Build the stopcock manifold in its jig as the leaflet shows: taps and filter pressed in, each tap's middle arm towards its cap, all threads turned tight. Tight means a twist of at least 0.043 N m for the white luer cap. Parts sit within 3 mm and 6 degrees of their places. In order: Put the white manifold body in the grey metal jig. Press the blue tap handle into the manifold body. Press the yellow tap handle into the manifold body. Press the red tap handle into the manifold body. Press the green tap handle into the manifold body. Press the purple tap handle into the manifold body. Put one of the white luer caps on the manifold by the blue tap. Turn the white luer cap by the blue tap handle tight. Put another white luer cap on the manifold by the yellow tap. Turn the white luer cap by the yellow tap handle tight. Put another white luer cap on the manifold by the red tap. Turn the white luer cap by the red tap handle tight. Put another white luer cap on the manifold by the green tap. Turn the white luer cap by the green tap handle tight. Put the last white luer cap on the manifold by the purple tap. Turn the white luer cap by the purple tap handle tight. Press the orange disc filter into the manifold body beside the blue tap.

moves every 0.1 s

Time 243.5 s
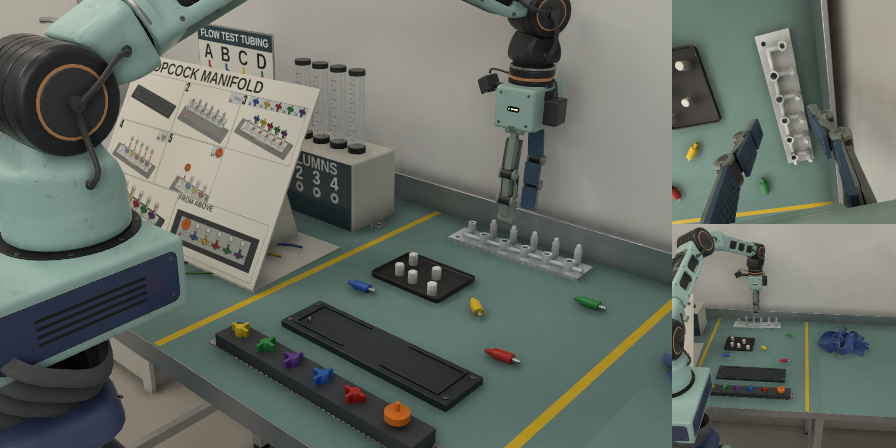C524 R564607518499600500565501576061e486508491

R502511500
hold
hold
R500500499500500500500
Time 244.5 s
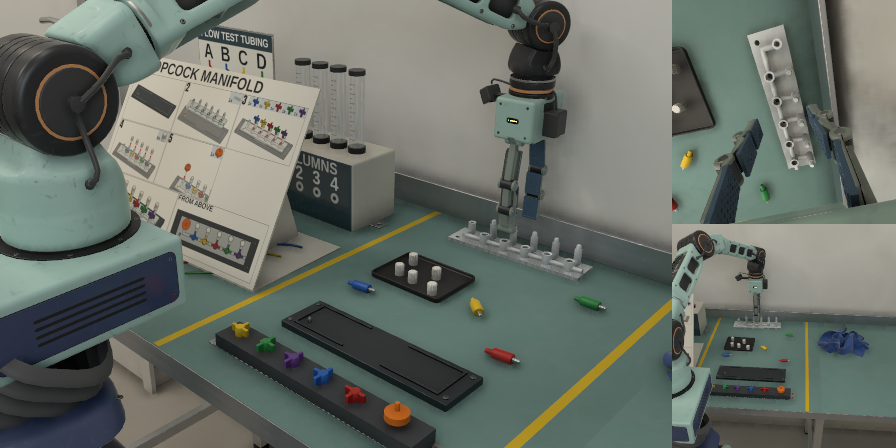C524 R565611518500600500566500575061e486511492

R502524502
R501523501
R500521501
R500518501
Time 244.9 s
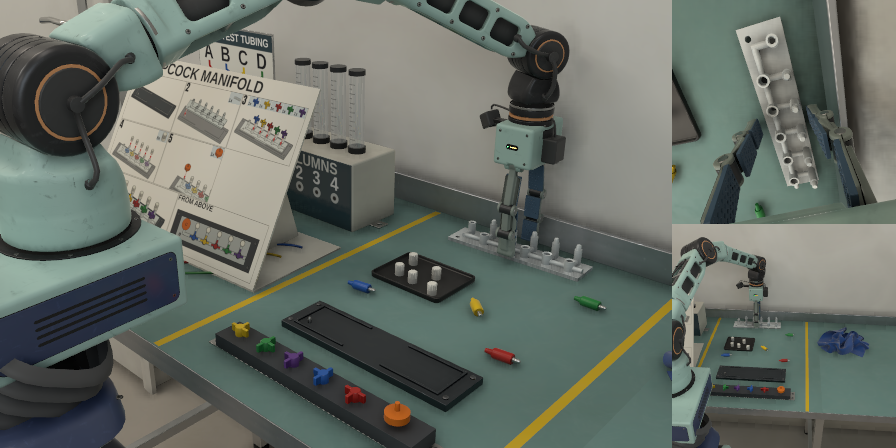C524 R565621519500600500566500575061e488517492

R500510500
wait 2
R500500500
R500500500500500500460
R500500500500500500460
R500500500500500500460
hold
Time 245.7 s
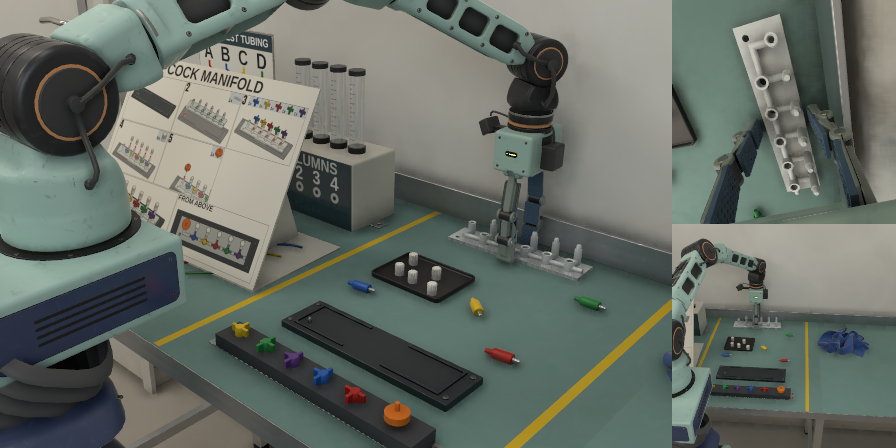C524 R565623519500600500566500575061e489518493

hold
hold
R500500500500500500460
R500500500500500500460
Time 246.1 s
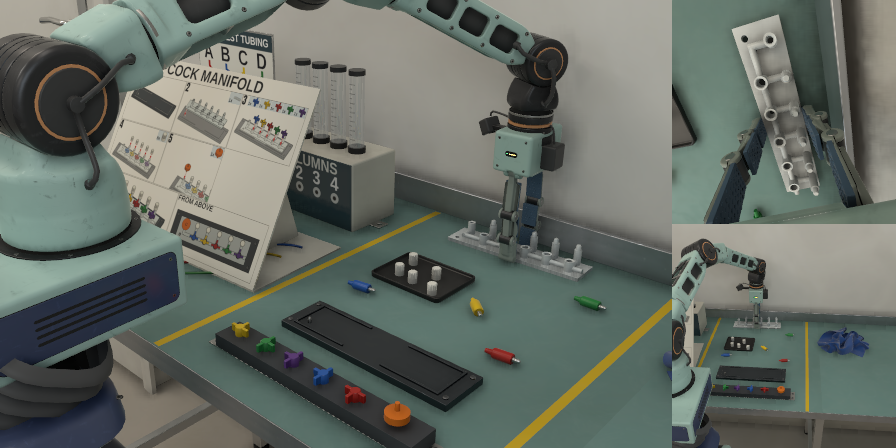C524 R565623519500600500566500575049e489518493

R500500500500500500490
R500500500500500500490
R500500500500500500490
hold
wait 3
